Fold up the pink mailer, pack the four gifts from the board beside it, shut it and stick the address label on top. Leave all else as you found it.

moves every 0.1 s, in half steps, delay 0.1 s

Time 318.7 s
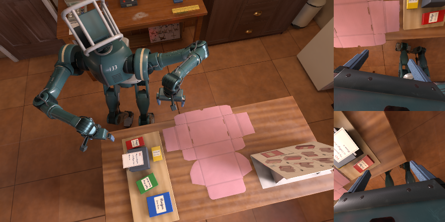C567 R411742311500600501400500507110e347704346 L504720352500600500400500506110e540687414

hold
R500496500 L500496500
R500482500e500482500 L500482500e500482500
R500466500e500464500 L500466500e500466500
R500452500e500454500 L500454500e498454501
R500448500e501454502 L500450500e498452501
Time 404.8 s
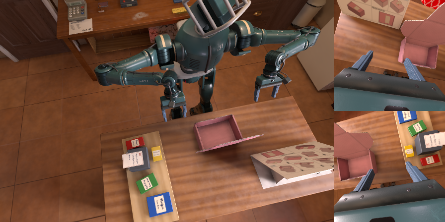C567 R507713332513587452403501475088e429676370 L627713362512587451403500476088e677681432

hold
L503502498
R500502497
hold
hold
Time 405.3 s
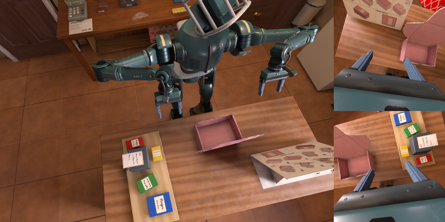C567 R503708333512587451403500476088e424678375 L629709365512586451403500476088e678681438

R500500500
hold
L500498500
R500498500
L500498500
hold
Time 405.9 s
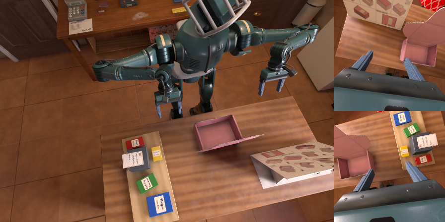C567 R503708333512587451403500476088e425677375 L629708365512587451403500476088e678681438

hold
R468532489509526496491
R434562476519554489500
R420576471522566487500
R423576474522566487500
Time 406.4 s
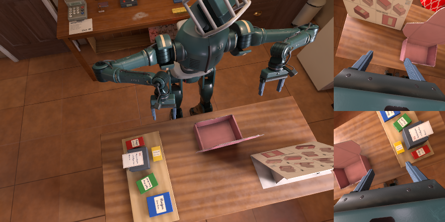C567 R494716330505590457400506502088e423681378 L629708365512586451403500476088e678681438

R425574474522564487500
R425574474521564488500
R424574475521564488500
R425574474521564488500
R428572475522564487500
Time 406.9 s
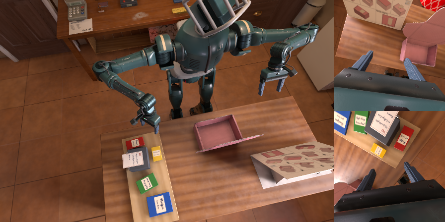C567 R471739322496598480424510565079e419689384 L629708365512586451403500476088e678681438

R428572475524564488500
R428572475522564489500
R434568476519560489500
R458542486511538492500
hold
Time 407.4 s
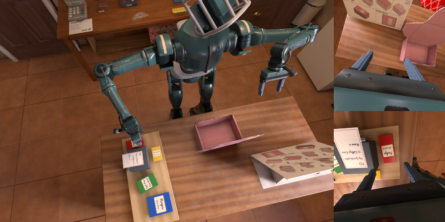C567 R455756317500600500467500594079e419691382 L629708364512586451403500476088e678681438

hold
hold
L500500500
hold
R499504498500500500460
R489524495500500500460
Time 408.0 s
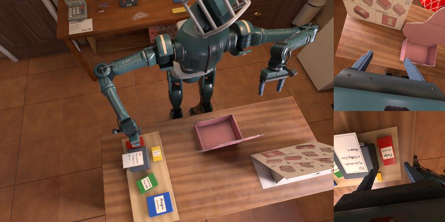C567 R455756316500600500469500595079e419691382 L629708365512587451403500476088e678681438

R480546492500500500460e503498493 Le500502500
R476556490500500500462
R478554489
R484558494
R490556497
